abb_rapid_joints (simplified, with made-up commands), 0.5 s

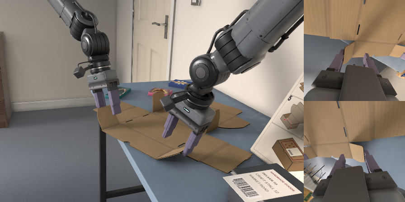R joints 4 45 -76 93 -19 -29 93, 142 -153 53, -1 33 -94, 3 -94 -33, 60. L joints 2 41 -77 93 -16 -33 95, 132 118 52, 1 -33 -94, 4 -94 33, 60. Torso joints 700. Base. Camera -364 -551 382, 67 66 -33, 71 -70 5
T_ROB_R: MoveAbsJ [3.7,44.9,-75.8,93.3,-19.3,-28.9,92.7], v10, fine, tool0;
T_ROB_R: g_MoveTo 60.4;
T_ROB_L: MoveAbsJ [2.1,41.2,-76.5,93.3,-15.7,-32.8,94.7], v10, fine, tool0;
T_ROB_L: g_MoveTo 60.4;
Set_torso [700.0];
Set_base [0.0,0.0,0.0];

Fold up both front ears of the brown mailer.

T_ROB_R: MoveAbsJ [3.7,45.0,-75.7,93.5,-19.4,-28.5,92.8], v10, fine, tool0;
T_ROB_R: g_MoveTo 60.2;
T_ROB_L: MoveAbsJ [2.0,41.6,-76.4,93.7,-15.5,-31.8,94.5], v10, fine, tool0;
T_ROB_L: g_MoveTo 60.2;
Set_base [-0.2,-0.1,0.0];
